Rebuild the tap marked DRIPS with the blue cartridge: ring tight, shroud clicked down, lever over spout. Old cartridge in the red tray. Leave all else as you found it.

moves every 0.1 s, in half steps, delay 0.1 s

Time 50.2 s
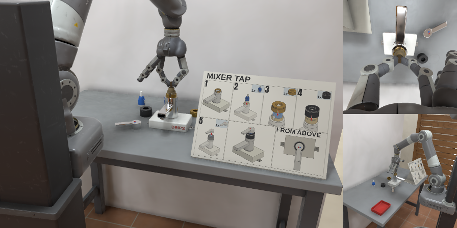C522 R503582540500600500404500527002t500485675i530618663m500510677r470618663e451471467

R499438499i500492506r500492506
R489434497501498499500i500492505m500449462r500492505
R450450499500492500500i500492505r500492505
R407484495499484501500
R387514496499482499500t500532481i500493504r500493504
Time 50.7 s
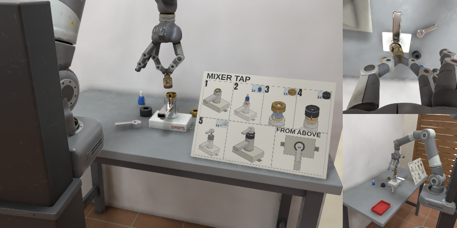C522 R495569540500600501403499523001t500486674i530606671m500511677r470606671e447467462

R384522496499482499500
R385520494499482501500
R384518496499480501500i500496502r500497501
R385518497500480500500
R384518496501482501500r500497501
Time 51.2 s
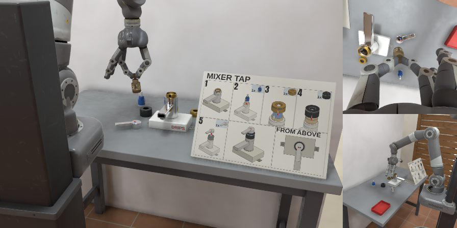C522 R463575538501600500400501505001t500486674i530599675m500511677r470599675e437463454

R385518494500482503500i500498501r500496502
R387516496499482501500
R387518496499482501500
R384518496500480500500
R385516494501480501500
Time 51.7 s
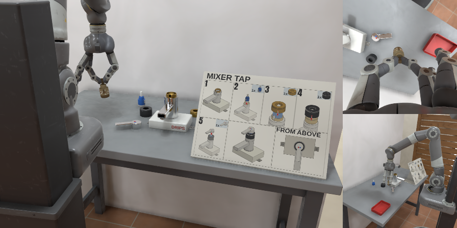C522 R432580537501600500401501487001t500486674i530597676m500511677r470595677e430462451

R385518494500482503500
R385518497500482503500
R385518497500482500500
R385516497500482500500
R388522494500482503500
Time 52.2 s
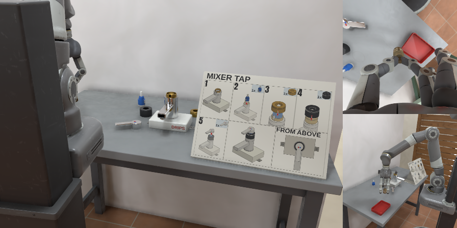C522 R400585536501600500405501470001t500486674i530597676m500511677r470595677e425463455

R402540497500484503500
R422556497501486501500
R453556499
R484544499501496501500
R500524500
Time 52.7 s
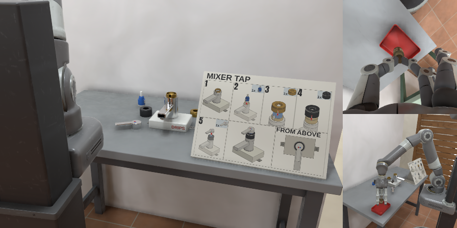C522 R379597535501600500409501459001t500486674i530597676m500511677r470595677e418468466

R503510500
hold
hold
hold
R500500500
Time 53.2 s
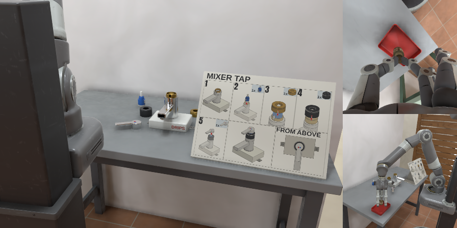C522 R379599535500600500409500458001t500486674i530597676m500511677r470595677e418468468

R500502500
R500516497
R499530496
R497538497
R499538499
R500532497
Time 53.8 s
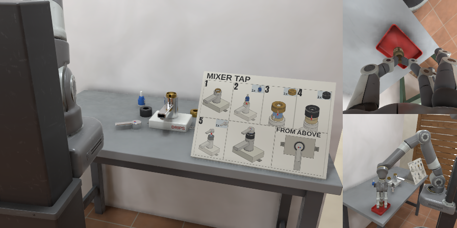C522 R379605535500600500409500459001t500486674i530597676m500511677r470595677e417470471

R500520497
R500510500
R500502500
hold
hold
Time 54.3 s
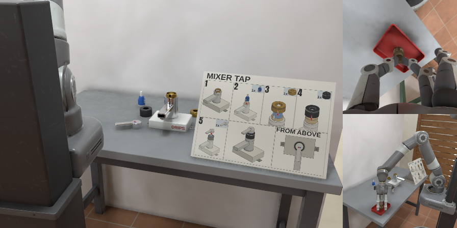C522 R379610534500600500409500459001t500486674i530597676m500511677r470595677e416472474

R500500500t500524487m500458473
Rt500509496m500484493
R500498500t500499500m500501500
R500494500t500498500m500502500
R500480500t500497500m500503500
R500460500t500496500m500503500
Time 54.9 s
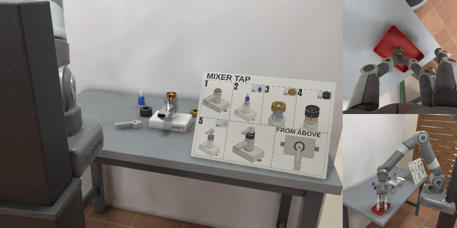C522 R379609534500600500409500459006t500484675i530597676m500513678r470595677e416472473

R501440501t500486500i500513492m500514499r500515492
R510430507t500478501i500520488m500521500r500522487
R543442528499498499500t500480501i500520487m500521500r500522486
R577460553i500515489r500515490
R598482568499496501500r500510492
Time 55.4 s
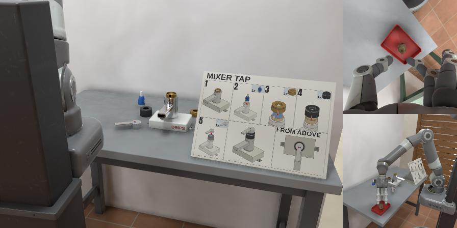C522 R383594537500600501409501458042t500466675i530615665m500531678r470613666e420467466

R604496571499496501500i500504497r500507494e526514531
R604500571500496500500
R601502571i500505496
R603502570501498499500i500505496
R604500571501496499500i500505495r500501499
